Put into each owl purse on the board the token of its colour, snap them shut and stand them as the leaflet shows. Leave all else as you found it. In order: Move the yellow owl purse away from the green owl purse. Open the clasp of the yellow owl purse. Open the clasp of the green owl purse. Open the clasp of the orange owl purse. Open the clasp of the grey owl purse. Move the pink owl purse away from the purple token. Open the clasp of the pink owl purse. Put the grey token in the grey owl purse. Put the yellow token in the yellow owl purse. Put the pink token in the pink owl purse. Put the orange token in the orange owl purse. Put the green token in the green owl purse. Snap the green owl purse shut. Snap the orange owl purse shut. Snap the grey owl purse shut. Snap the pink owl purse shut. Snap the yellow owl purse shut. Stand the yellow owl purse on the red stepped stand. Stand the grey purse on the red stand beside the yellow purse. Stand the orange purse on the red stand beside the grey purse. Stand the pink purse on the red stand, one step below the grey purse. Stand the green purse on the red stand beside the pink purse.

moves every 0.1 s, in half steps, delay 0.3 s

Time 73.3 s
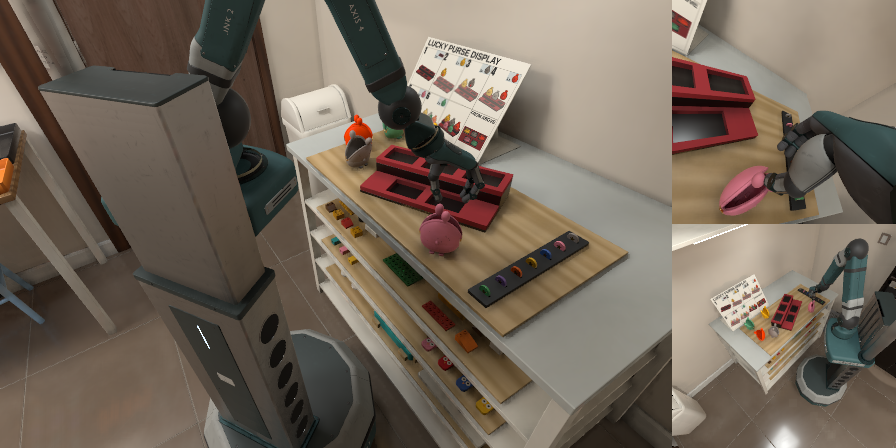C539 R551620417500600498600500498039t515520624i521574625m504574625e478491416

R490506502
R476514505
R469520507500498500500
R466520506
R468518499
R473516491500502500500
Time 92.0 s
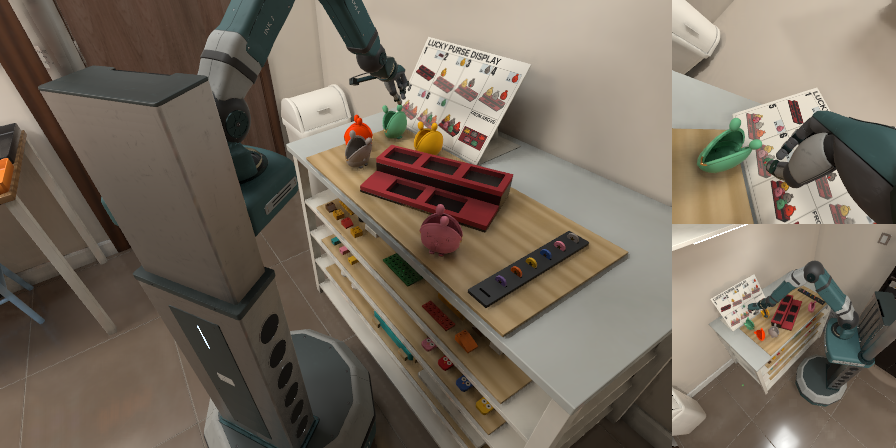C539 R546617539534594509542476588009t519530624i516564625m506544574e480507464

R571498386491518499500
R570498385491518499500
R570500385491518499500
R570500385491518499500
R570500385491518499500
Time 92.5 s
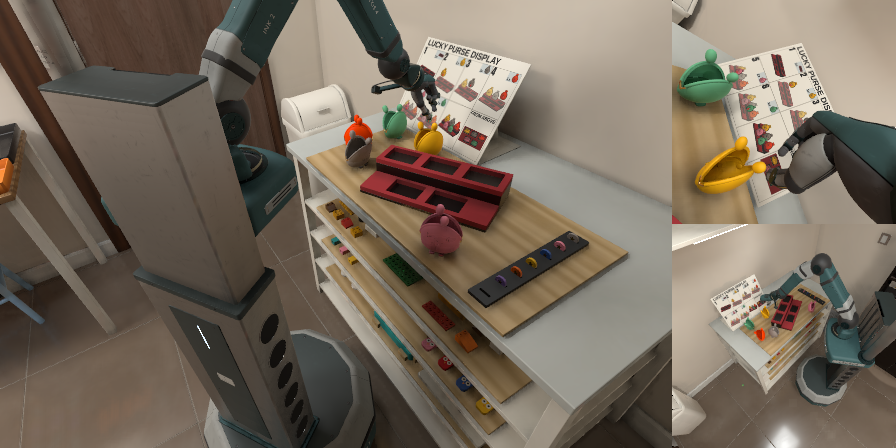C539 R563617510536593497555482582013t516527624i515566625m506544574e486504452

R570498385492518501500
R570500385490518502500
R569500385490518502500
R569502385492516501500
R568506383492516501500
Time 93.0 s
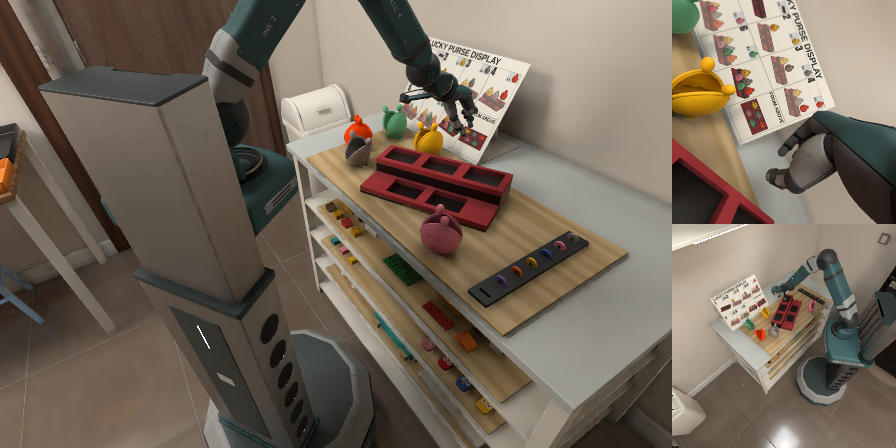C539 R582617478533593482568489572013t516527624i515566625m506544574e492504442

R569518385492516501500
R567530388492516501500
R566540390492514503500
R562548392492514503500
R561554394494512502500
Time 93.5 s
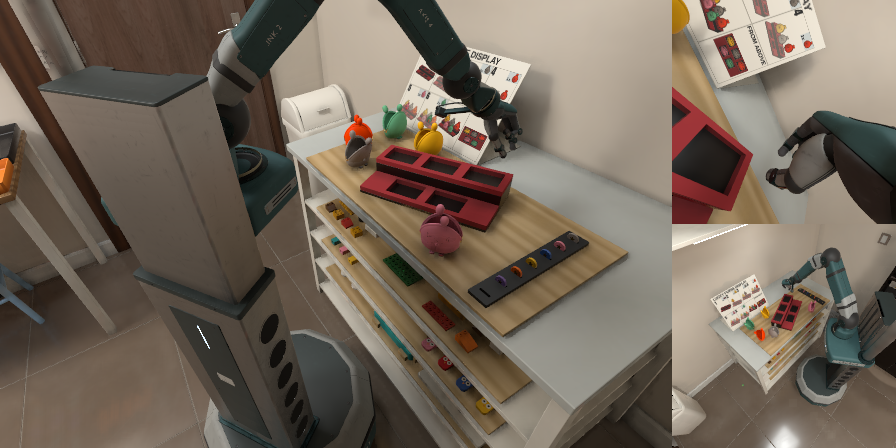C539 R597620452529592473578494563013t516527624i515566625m506544574e501509432

R560556397494512500500
R560552401494510502500
R554548410494510502500
R543538426496508501500
R531528446496504500500
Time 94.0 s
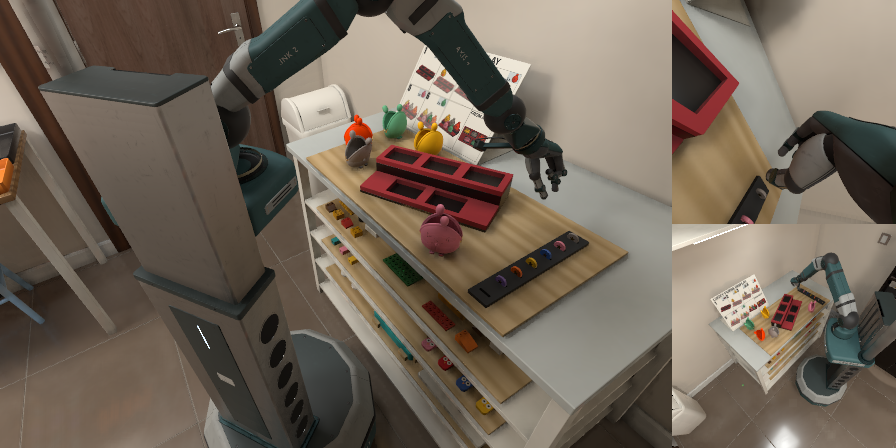C539 R613633425523591464584500554013t516527624i515566625m506544574e514524422

R519518465497502499500
R510510481
R505504492
R501502497500500500500
hold
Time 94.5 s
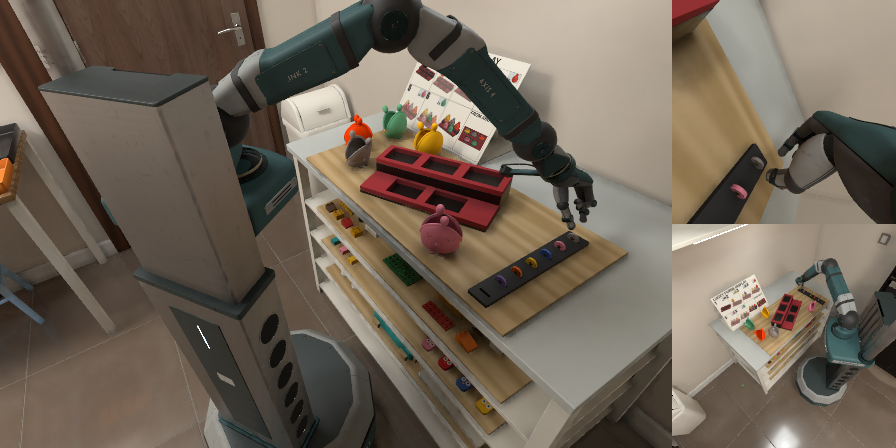C539 R620640412520590461587502550013t516527624i515566625m506544574e519533417

hold
R496516500t500502500i500498500
R494534500t500507499i501493499m500500499
R496542500t500504499i500497499
R500534500t499500500i499501500m500499500
R500520500m500500501
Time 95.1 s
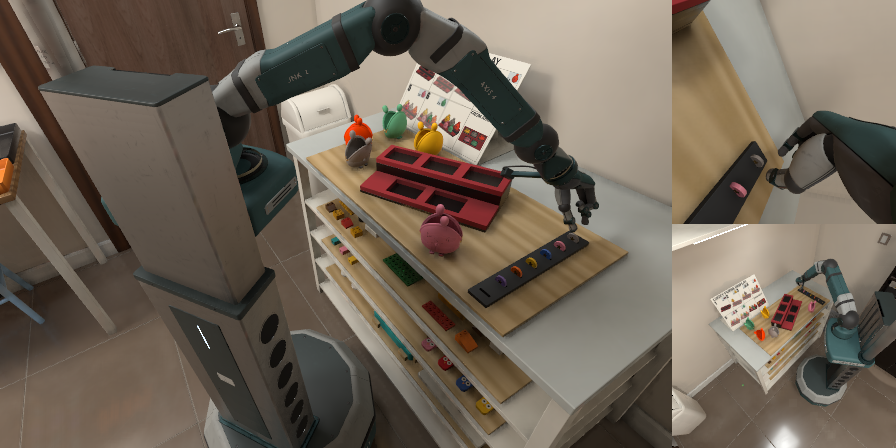C539 R619644412520590461587502550010t516529624i516564625m506544574e520536416

hold
hold
hold
hold
hold
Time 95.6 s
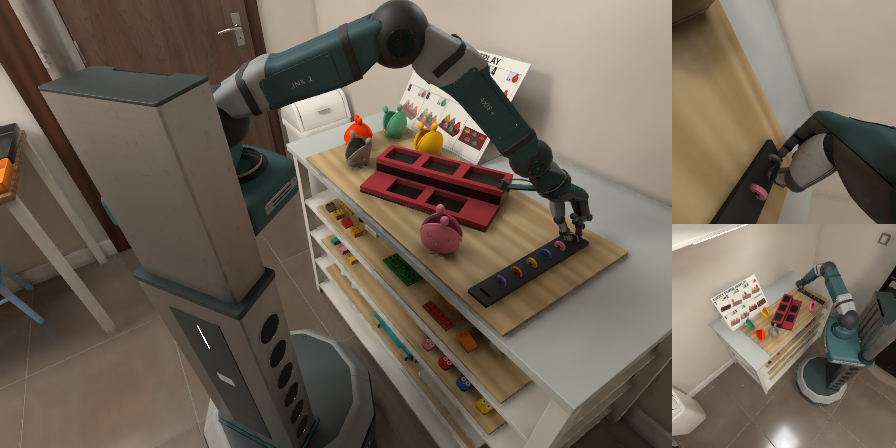C539 R619648412520590461587502550010t515529624i515565625m506544575e521539416

hold
Rt500505500i500495500
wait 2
Rt500504500i501495500
Ri501495500
Rt500503500i501495500
Rt500504500i500495500
Ri499500500
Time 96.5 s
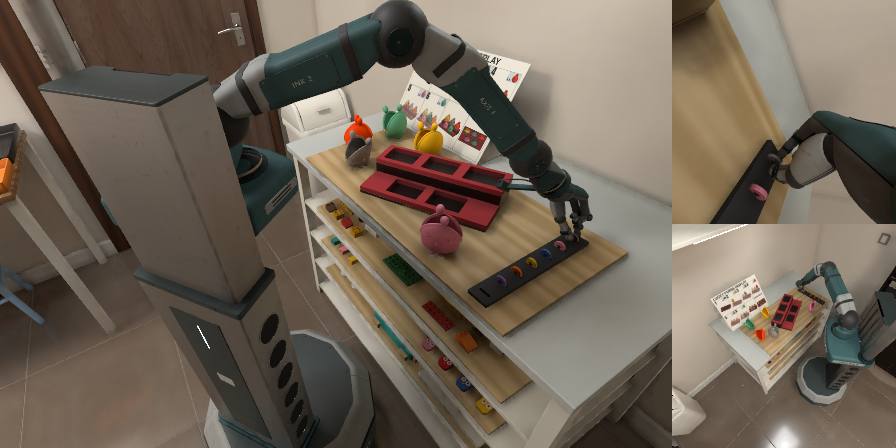C539 R619648412520590461587502550001t515535624i516558626m506544575e521539416

Rt500504500i500500499
Rt501513495i503483493m500500498
Rt504527487i507468484m500500497
Rt506537477i510459473m500500497
Ri509460474m500500497
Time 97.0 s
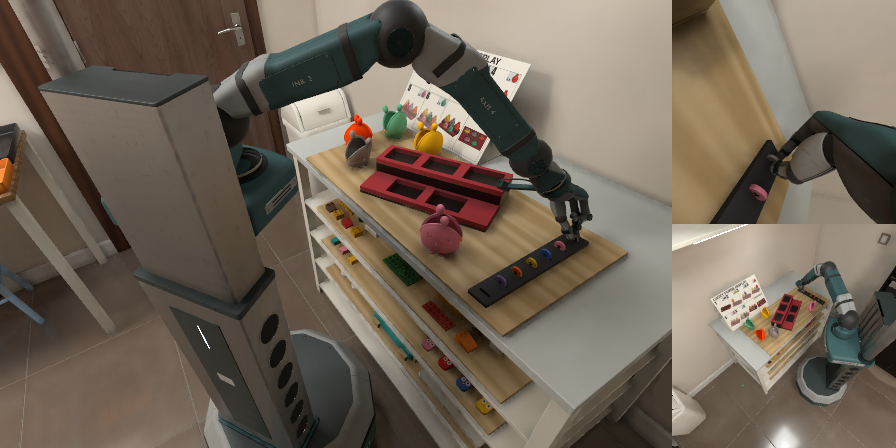C539 R619648412520590461587502550000t515539624i516557626m506544575e521539416

Rm500500497
Rm500500497
Ri509460473m500500497
hold
Rt504530484i508465479m500500497
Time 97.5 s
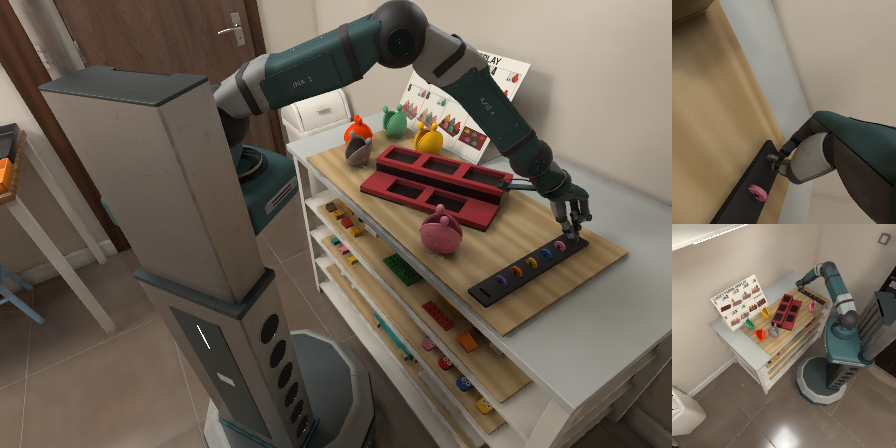C539 R620648412520590461587502550000t515542623i516554625m506544570e521539416

Rt503523489i506471485m500500497
Rt502519491i505475488m500500497
Rt502517493i504478490m500500497
Rt502515494i504480492m500501498
Rt501514495i503481493
Rt501513495i503483493
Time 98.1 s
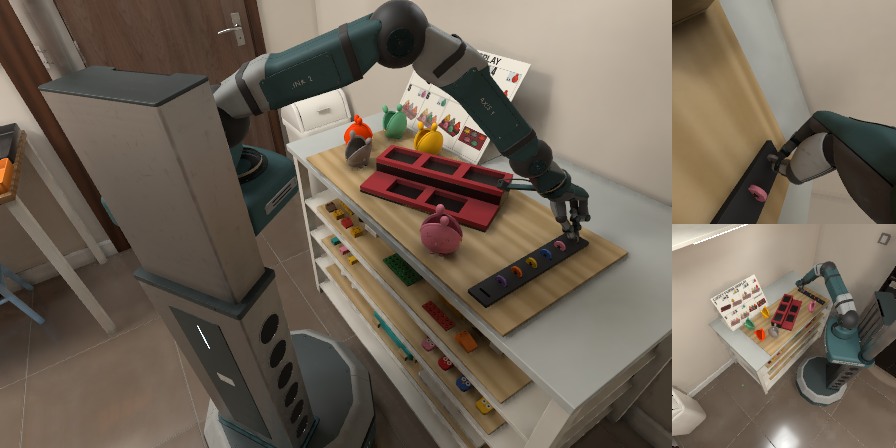C539 R620648412520590461587502550000t515540623i516554626m507544564e521539417

R497490499t501512495i502484493
R497474499t501512496i500484493
R489450506i503485494
R473436520503500501500t502512496
R455426540505498502500
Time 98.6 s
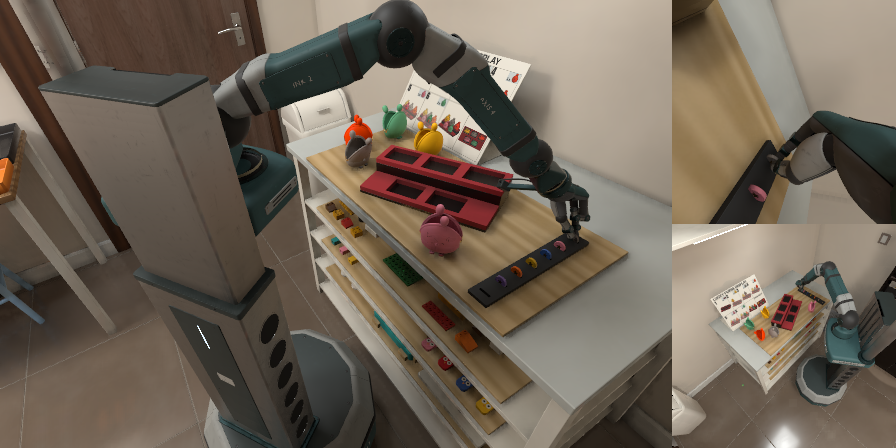C539 R620647412520590461587502550000t515539624i516554626m507545563e520537417

R439422554505498502500i502487495
R427420563508496504500
R424420566508496504500
R423420569508496504500
R423420569508496505500
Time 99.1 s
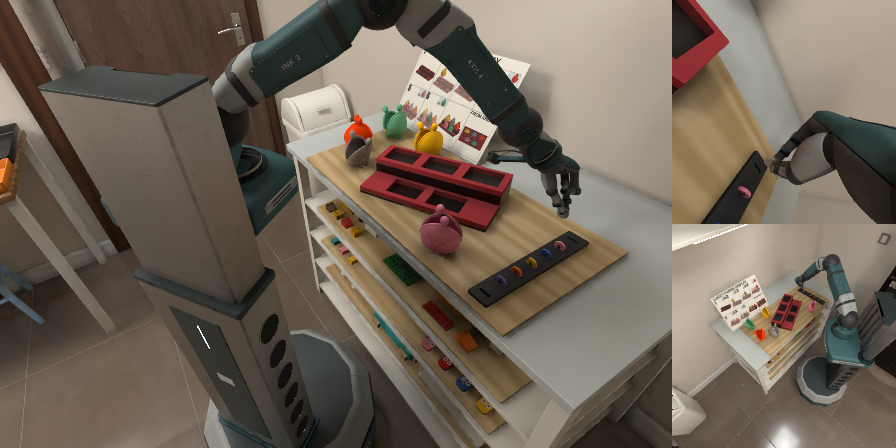C539 R607628423520591465586501551000t515539624i518553626m507545563e510517421

R420428572507494506500
R416440578507492506500
R411456582508492505500
R406474586509492507500
R403488589509490507500
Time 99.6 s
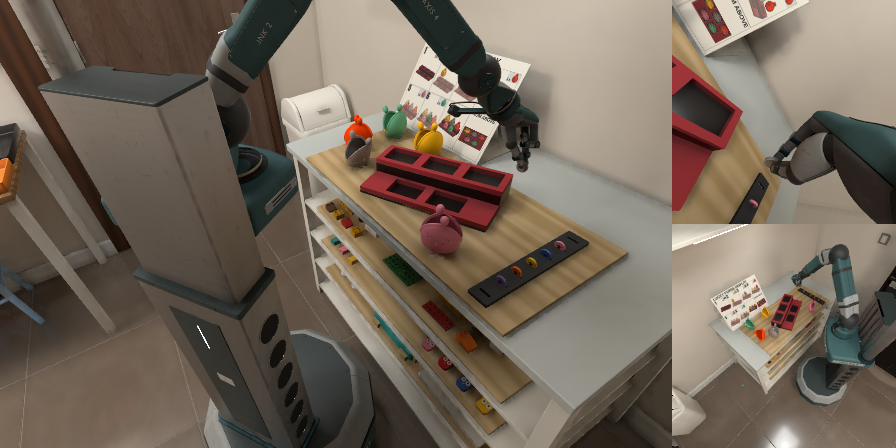C539 R587609441519594472583500556000t515539624i518553626m507545563e491499426

R404496591507488508500
R404498591507486508500
R402500592507486508500t504512496
R402502592507486508500
R402506594507484508500
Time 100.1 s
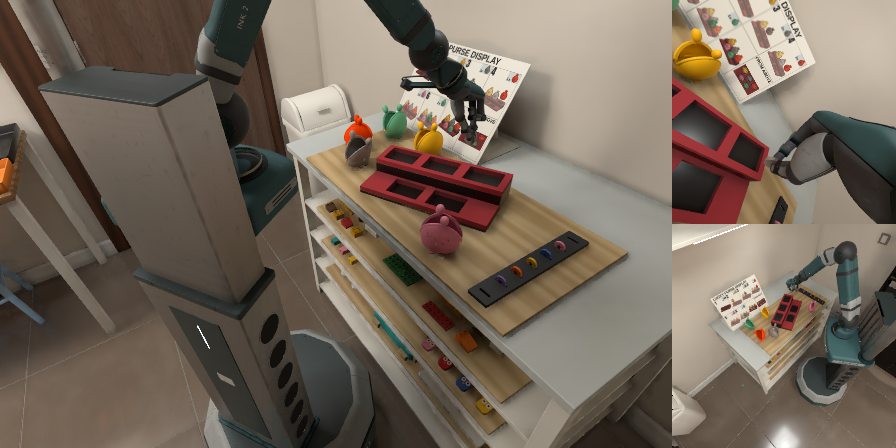C539 R565605460517596479578500562000t515539624i518553626m507545563e476491431

R402510594507482508500
R400516594507482508500
R400524592505482509500
R400530592505482509500
R404532591505482509500
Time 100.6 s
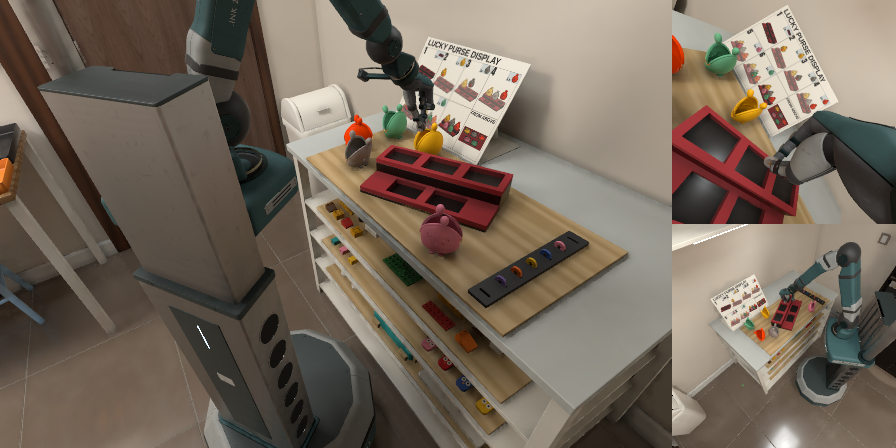C539 R538607485513598488568500574000t516539624i518553626m507545563e467488436

R407530588505482509500
R416528578503484508500
R432522564502486506500
R451516546501490504500
R468510529501494504500
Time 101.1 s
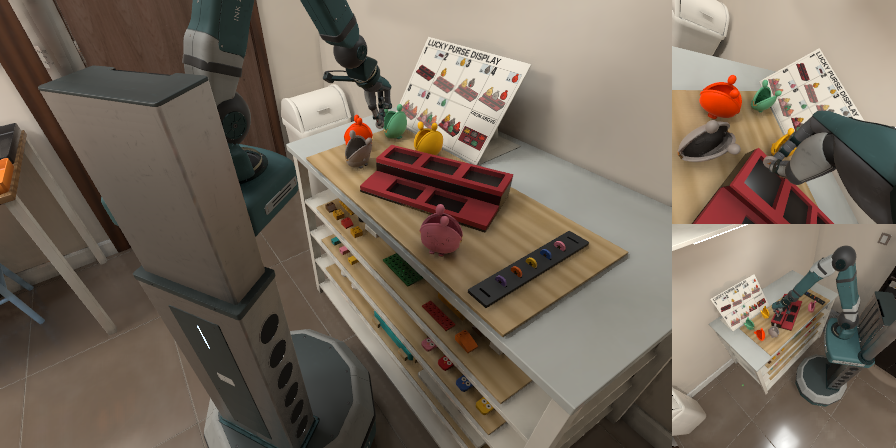C539 R516614506508599493555502583000t517539624i518553626m507545563e464490445

R481504518
hold
hold
hold
hold
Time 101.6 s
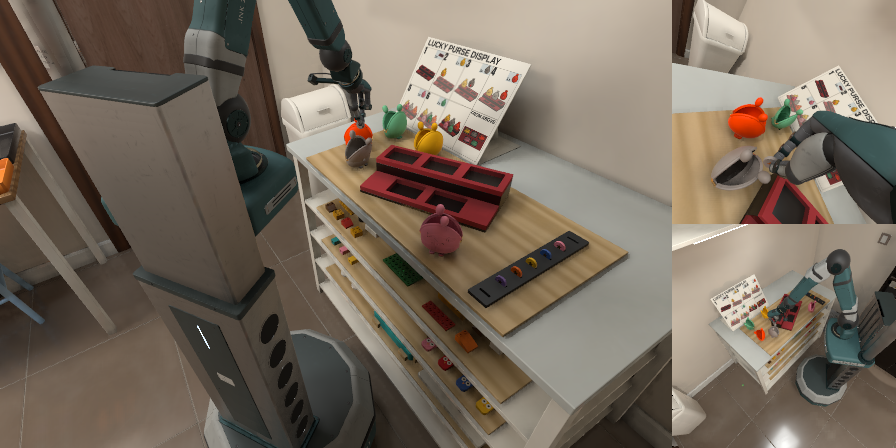C539 R508617512506600494551503586000t517539624i518553626m507545563e464491449

hold
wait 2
R501524502
R501550502
R501568502
R501570502
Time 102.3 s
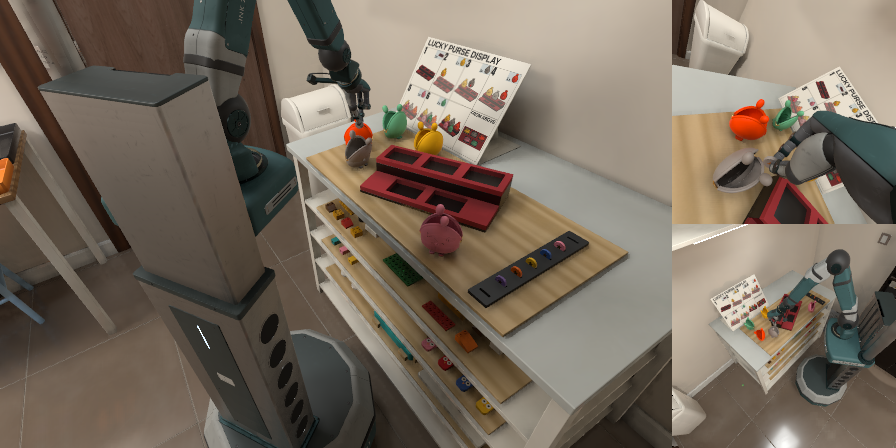C539 R508618513506600494551502586000t517539624i518553626m507545563e464492450

R498560501
R498546501
R500526500
hold
hold
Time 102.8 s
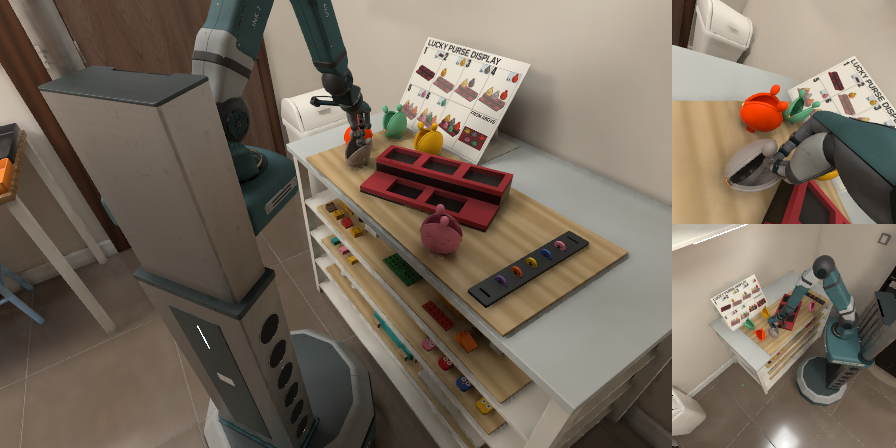C539 R508634513506600494551503586000t517539624i518553626m507545563e472500460

hold
Rt501507498i500494498
R500498500t500501500i500499500
R500496500t500498500i500502500
R499496498t500496500i500504500
R500496500t500494499i499506499m500499503
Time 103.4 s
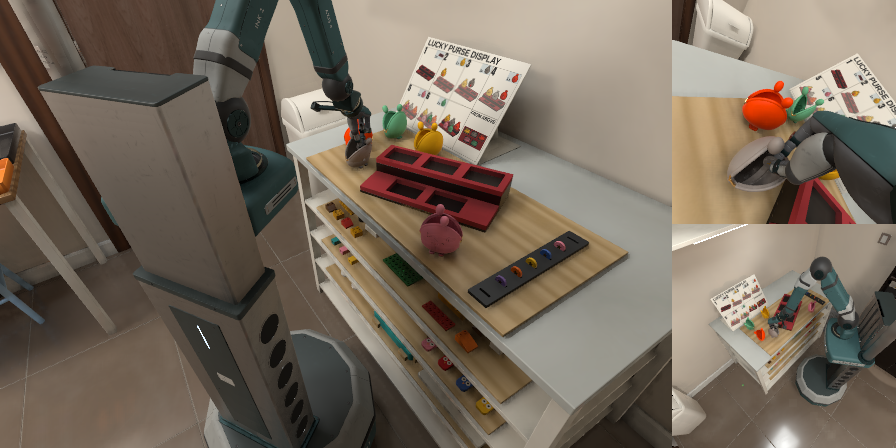C539 R508635513506600494551502586000t516538624i518554626m507545563e473501461

Rt499495500i498506499m500499507
R500498500t499498500i499504500m500498505
Ri499501500m500498504
Rm500499504
hold
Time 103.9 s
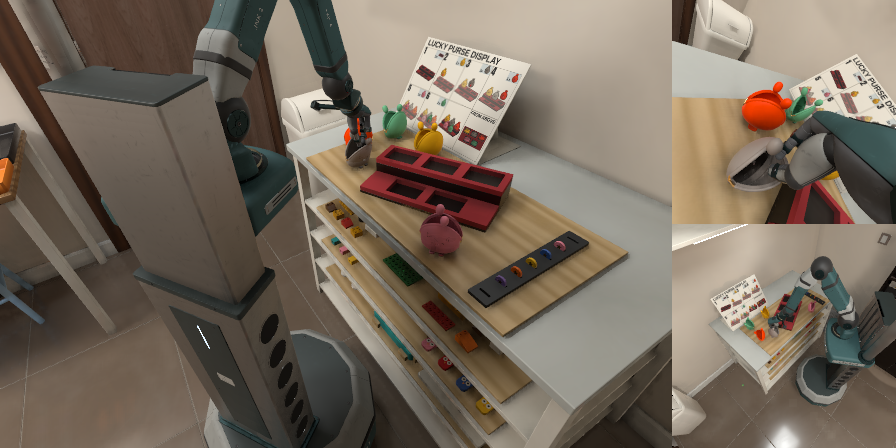C539 R508634513506600494551502586005t516532624i516561625m507544569e472500461

hold
Rm500501502
R500492500
R500468500
R500444500
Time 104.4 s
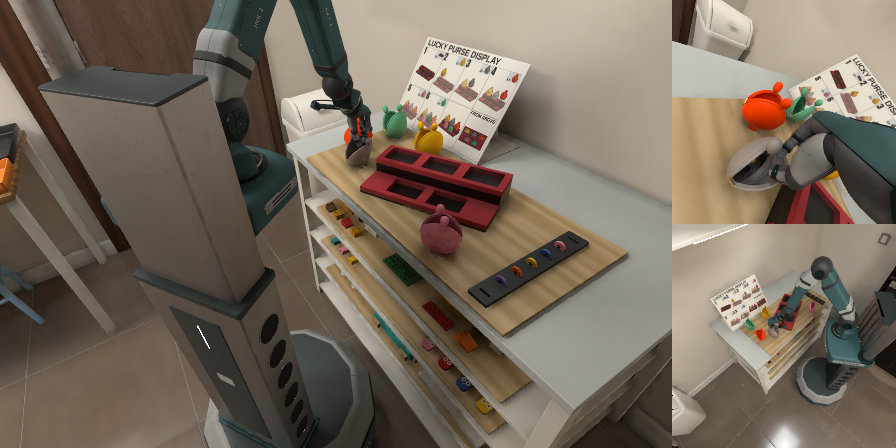C539 R508634513506600494551502586004t515532624i516561625m507543572e472500461

R499426498
R508426486499502498500
R532454454499508496500
R556488422497512492500
R570512402495516491500
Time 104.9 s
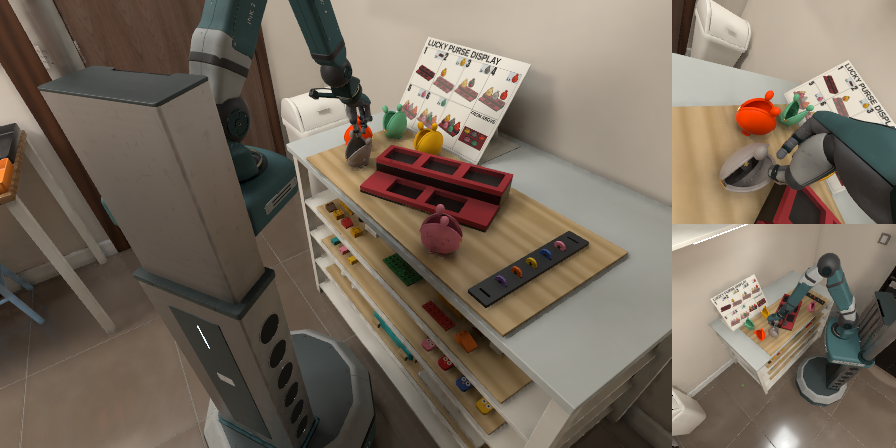C539 R508622513506600494551502586005t515533624i516561625m507543574e466493451

R576520393495518491500
R578522388495520491500
R580524387492520490500
R582524387492520490500
R581524385492520490500
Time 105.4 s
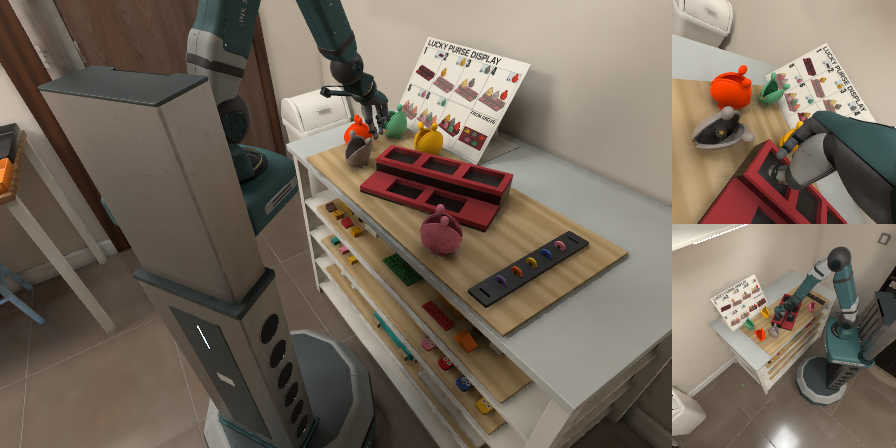C539 R523621491511599490561501579004t515533624i516561625m507543574e471491443

R579524385490520491500
R581522385491520493500
R581522385491518493500
R580524383489518493500
R580524383489516493500
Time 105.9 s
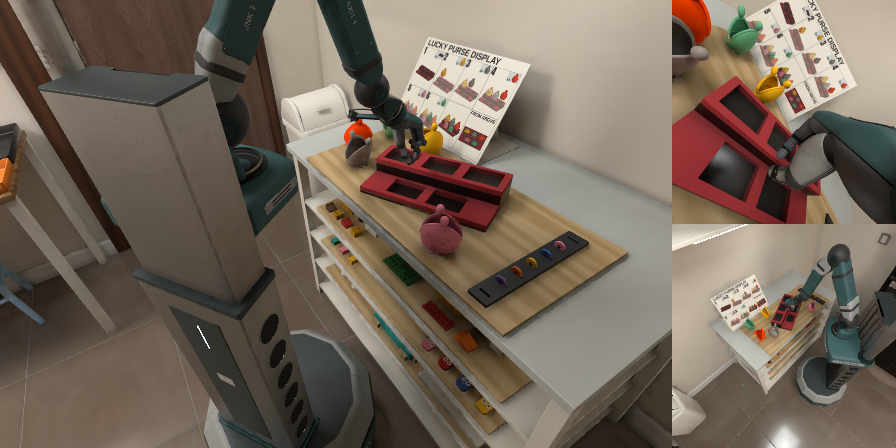C539 R543627464516597482574501567004t515533624i516561625m507543574e483495435

R579524384489516493500
R579522384489514493500
R579522385489512493500
R579524385487512494500
R577524386487510494500
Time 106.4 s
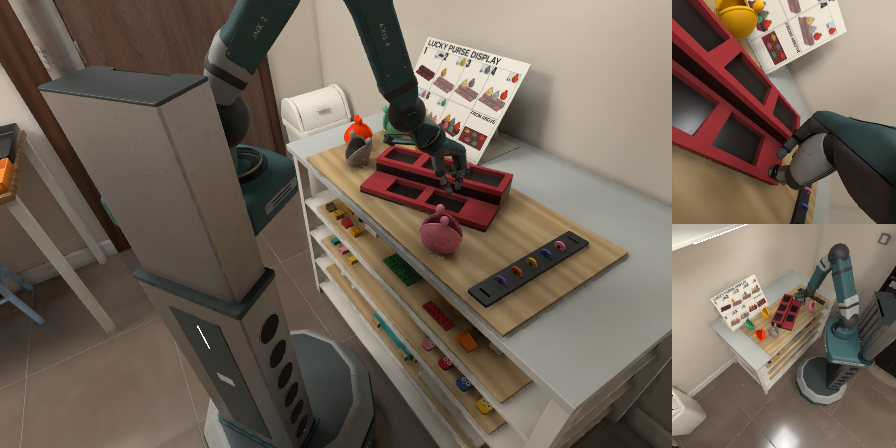C539 R563633435517594471584502555004t515533624i516561625m507543574e496502425

R574522389488508496500
R569520398490508495500
R554518416490506497500
R541514438492504496500
R526508461
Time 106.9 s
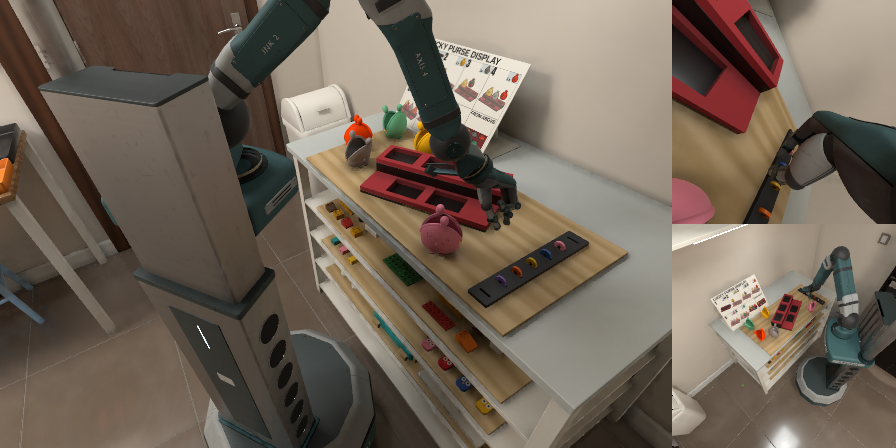C539 R582638407517590460588504547004t515533624i516561625m507543574e506513413

R515504477
R507502489
hold
R499500498500500500500
hold
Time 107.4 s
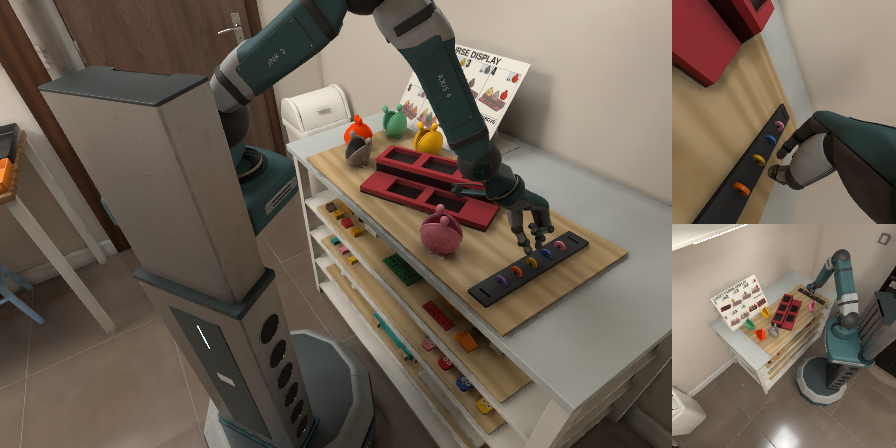C539 R590640396517588456590504544004t515533624i516561625m507543574e509517409

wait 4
R501518502t500496500i499504500
R501534502
R501540502
R499534503
R499520503
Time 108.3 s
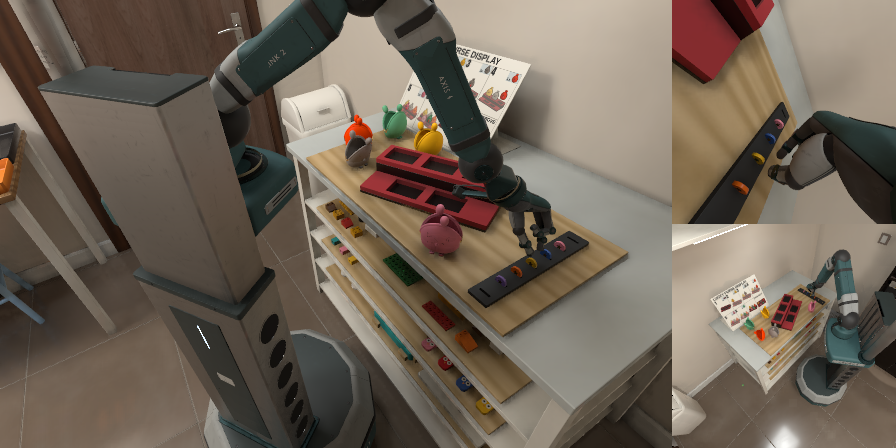C539 R590643395517588456590505544007t515531624i515562625m507543574e511520409

hold
hold
R500498500
hold
hold
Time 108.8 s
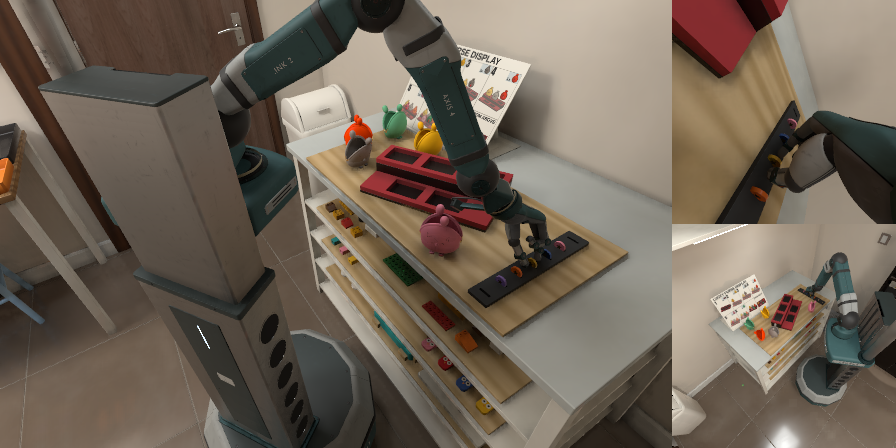C539 R590648396517588456590504544010t515529624i515564625m507543574e513523409

Rt500505500i501496500
hold
Ri500496500
Rt500504500i500496500
Rt500503500i500496500
Rt500503500i501495500
Rt500504500i501495500
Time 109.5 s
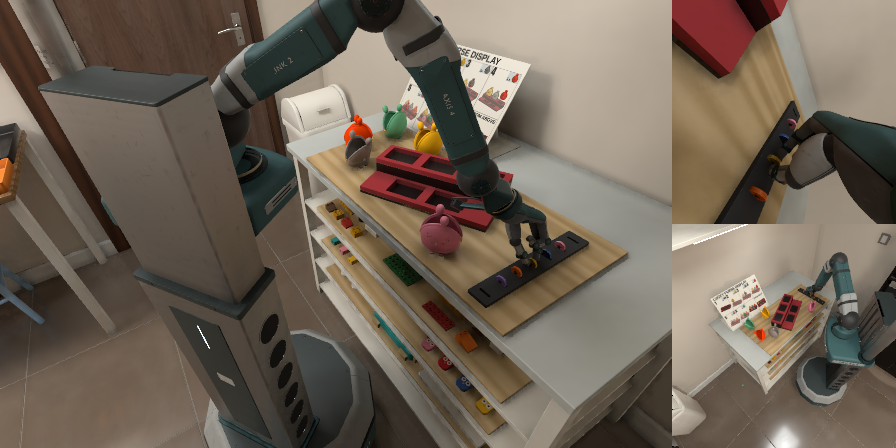C539 R590648396517588456590504544003t515534624i516560625m507543574e513523409

Ri501495500
Rt500504500i499500500
Rt500502499i500496498
Rt500507497i501491496m500500498
Rt501511496i502486495m500500497
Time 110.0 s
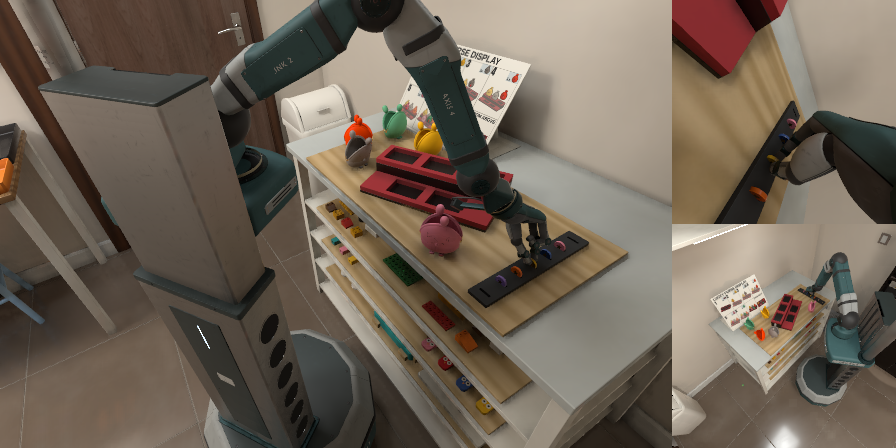C539 R590648396517588456590504544000t515538625i516556626m507543574e513523409

Rt501512496m500500497
Rt501511496m500500497
Ri502488495m500500497
Rm500500497
Rm500500497
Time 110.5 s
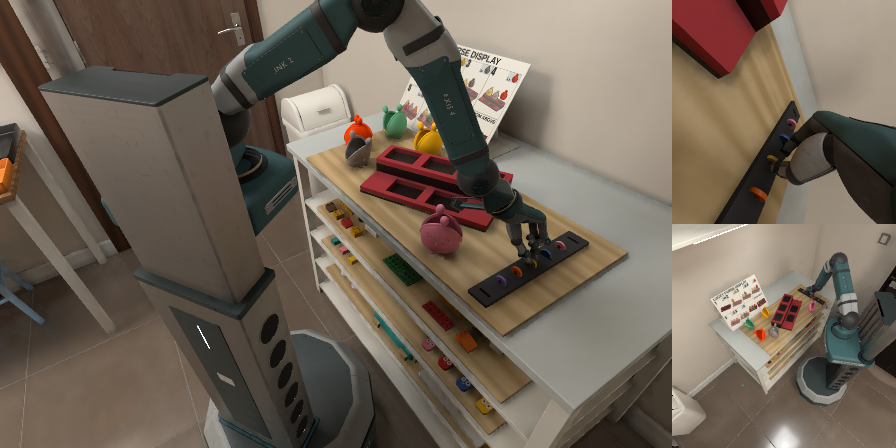C539 R590648396517588456590504544000t515539624i516554625m507544570e513523409

R499490498
R499470498m500500497
R496448512500498500500
R490434536502496499500
R485424563506496500500m500501498
R480418584509494501500
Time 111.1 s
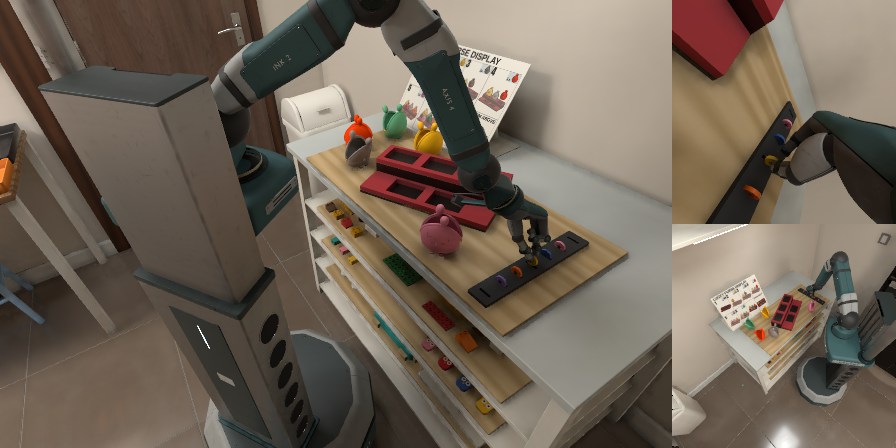C539 R590641397518588456589504545000t515539624i516554625m507544565e510519409

R478416596509492501500
R475416601509492501500
R476420607511492502500
R475428612511490502500
R473442619511488502500
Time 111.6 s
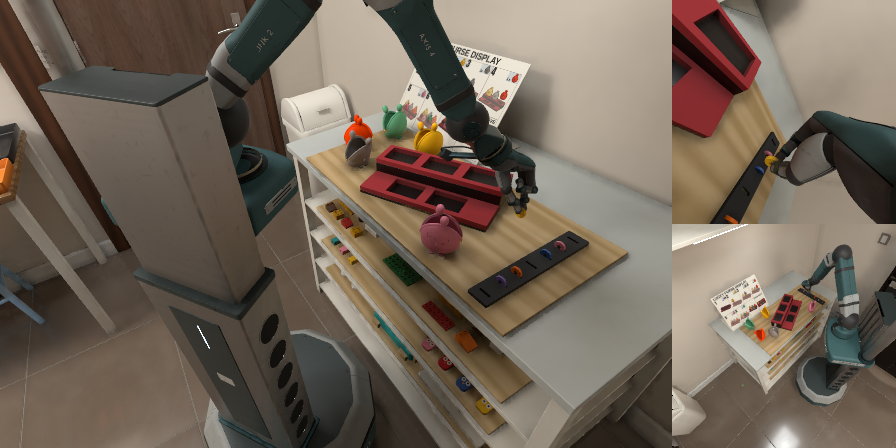C539 R585622417520591463587501550000t515539624i516554625m507545563e497503419

R472460626511488502500
R469478631512488504500
R469492635512488504500
R470498637512488504500
R469502635513488506500
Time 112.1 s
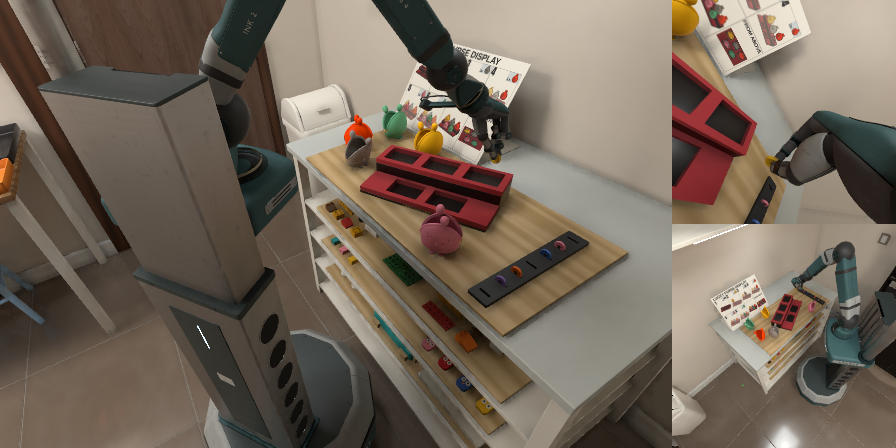C539 R578609447521594474581497558000t515539624i516554625m507545563e486496428

R469504635513488506500
R468506638513488506500
R468512638513488506500
R469518635513490506500
R468524633511490507500
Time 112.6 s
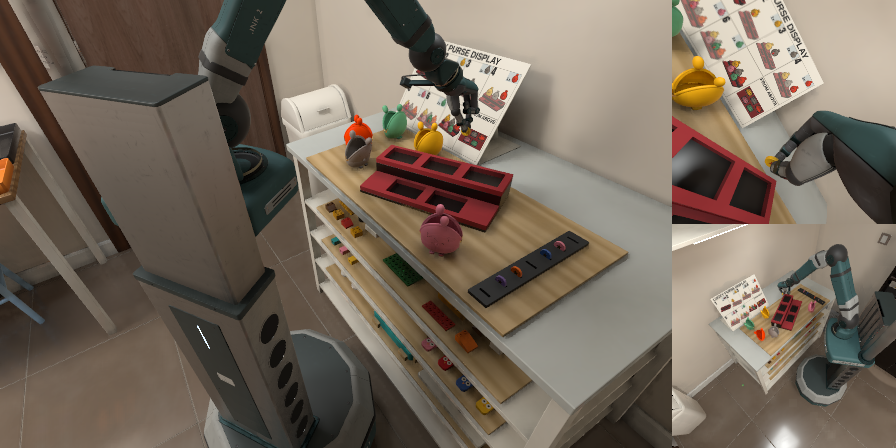C539 R571610481519597486575494566000t515539624i516554625m507545563e485497439

R469524629511490507500
R472522615510492505500
R478518591508496505500
R484514566506496504500
R488508543
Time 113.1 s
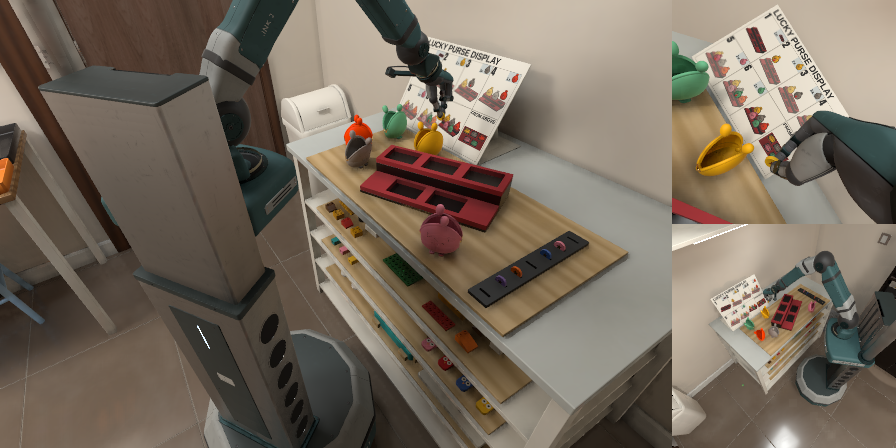C539 R563615513515599496569492572000t515539624i516554625m507545563e487504453

R494504524
R495502510
R497500503502500499500
hold
hold
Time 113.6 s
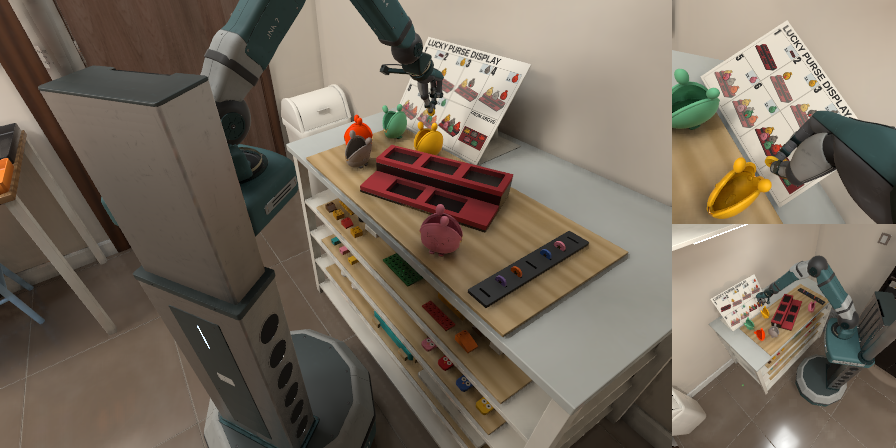C539 R561617523512599499568492573000t515539624i516554625m507545563e487508457

R495520498
R492540495
R492556496
R497562499
R500554500
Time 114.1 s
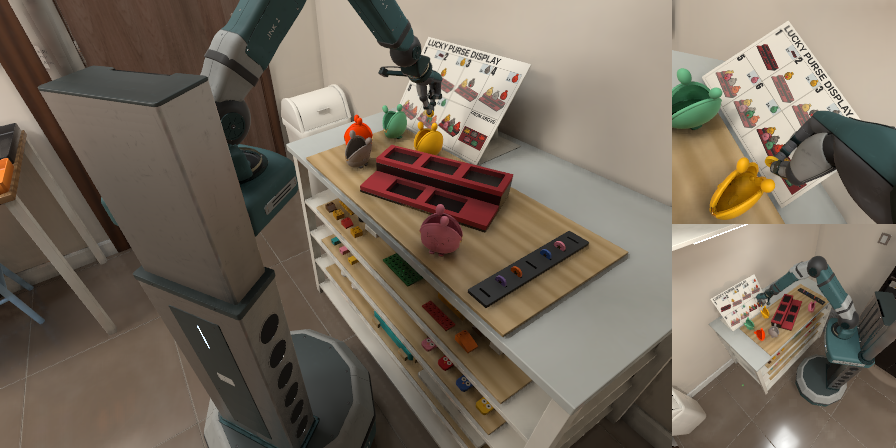C539 R560621523513599500568491573000t515539624i516554625m507545563e488509458

R500540500
R499520498
R499508498
hold
hold
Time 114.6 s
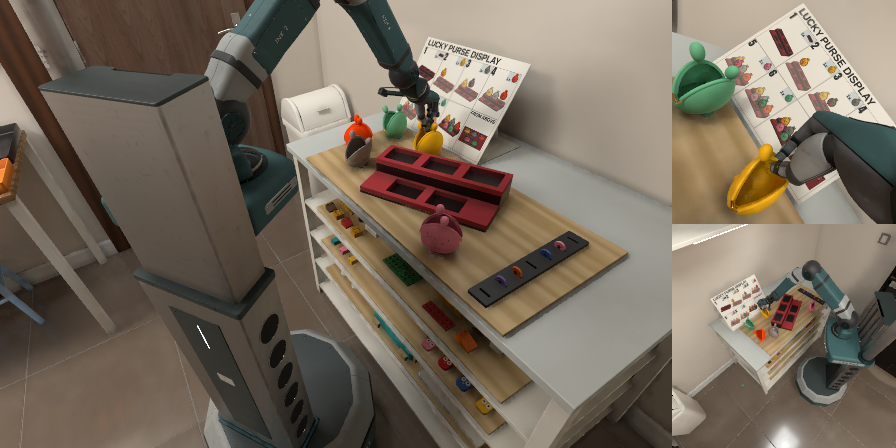C539 R559632522513599500568491573000t515539624i516554625m507545563e492515462

R500498500t502508497i502491497
Rt501503499i501497499
R500496500t500499500i500501500
Rt500497500i499503500
R500496500t500496500i499503500
hold
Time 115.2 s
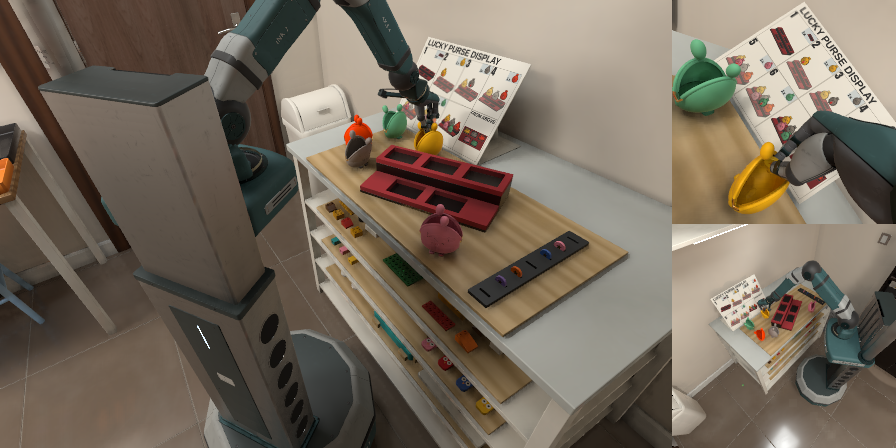C539 R560632522513599500568491573000t515538624i517555625m507545563e492515462

Ri500503500m500500502
Ri500503500m500499505
Rt500499500m500499504
Rm499499506
R500496500t500499501m499500505
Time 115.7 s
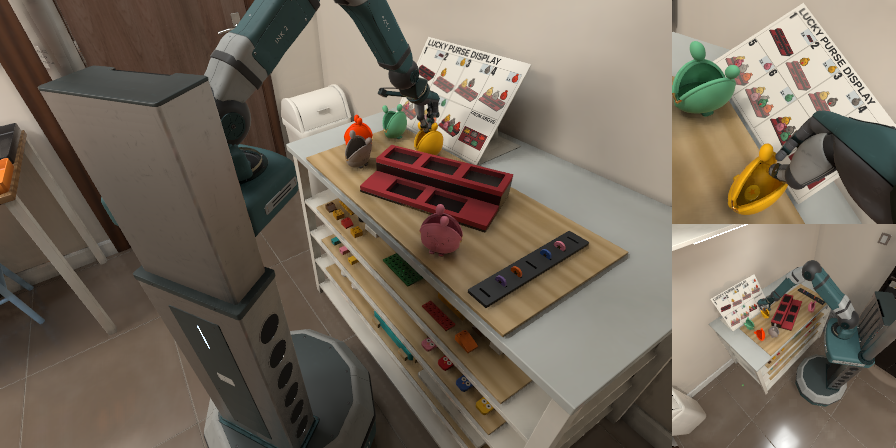C539 R560632522513599500568491573002t515534624i516559625m507544565e492515462

R500474500m500500505
R499450498i499501500m500500502
R502432493m500500502
R508430480497502499500
R525458446495504498500
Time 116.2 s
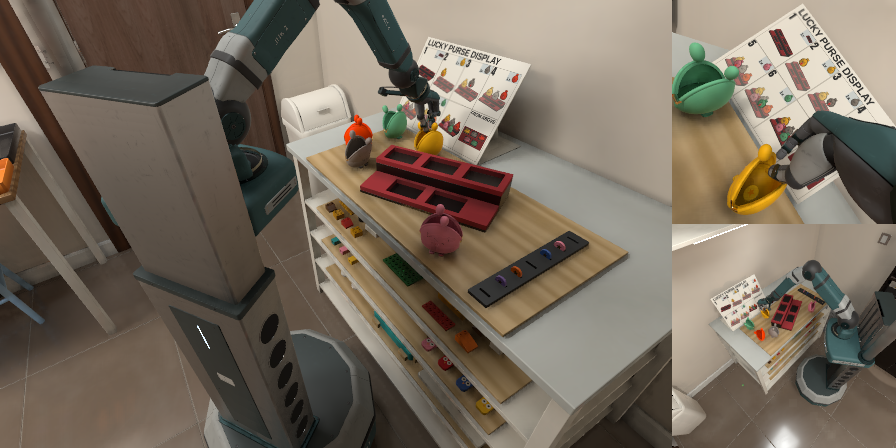C539 R560628522513599500568491573004t515533625i516560625m506543573e490512460

R541494408492506495500
R550514388491508493500
R551516383491510493500
R551516383489510493500
R552516381489510493500
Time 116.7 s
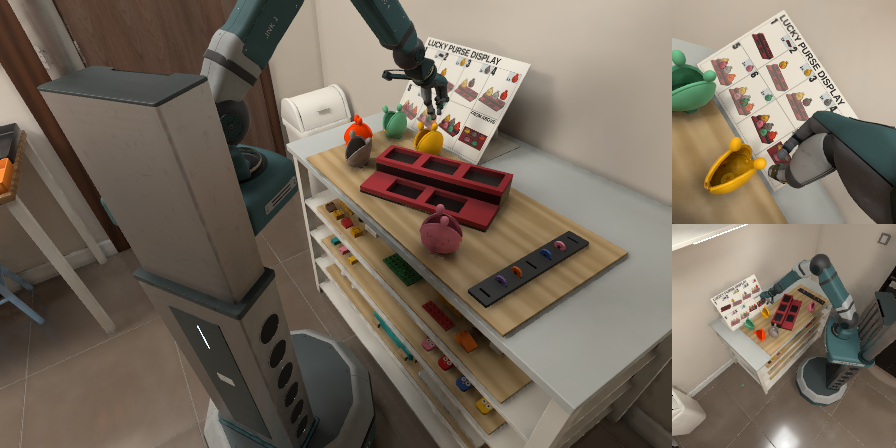C539 R567619506516599495571492570004t515533625i515561625m506543574e489506451

R554518380490510495500
R554516380490510495500
R554516380488510496500
R553516378488510496500
R553518378488510496500
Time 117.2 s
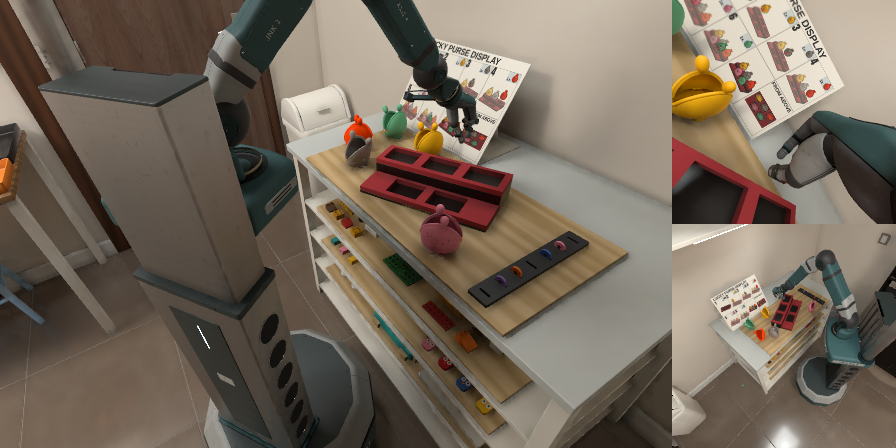C539 R578623479520597485576494565004t515533625i515561625m506543574e496506441

R552518381488510496500
R552522381488510496500
R552526381488508496500
R551532383488508496500
R550536386489508498500
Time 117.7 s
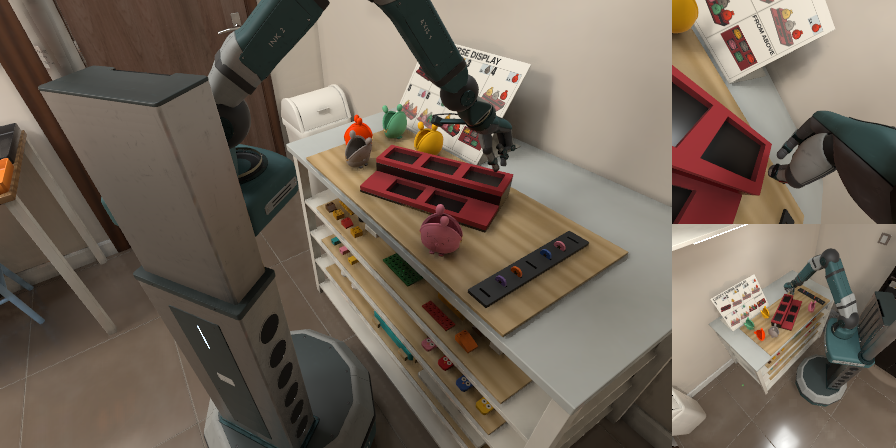C539 R592627449521594474582498558004t515533625i515561625m506543574e504511430

R546538389489506498500
R545536396489506498500
R537530414491504499500
R528522436493504498500
R517512460
